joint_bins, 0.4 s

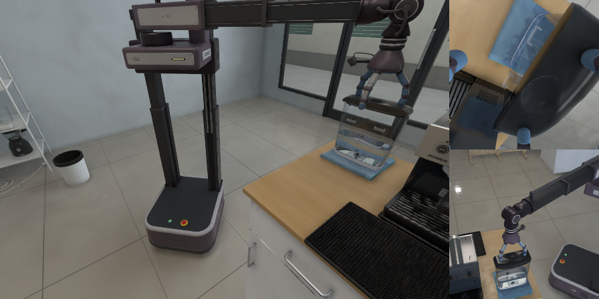R joints -71 209 242 2 -89 -65, 336 847 249, -2 3 -100, -71 70 4, 130, tips 0 -73 147, 64 36 146, -64 36 146. Torso joints 914. Camera 1079 489 482, -84 -15 -52, -17 99 -2

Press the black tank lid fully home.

128 127 127 129 129 128 228 128 128 128 128 128 128 129 127 128 143
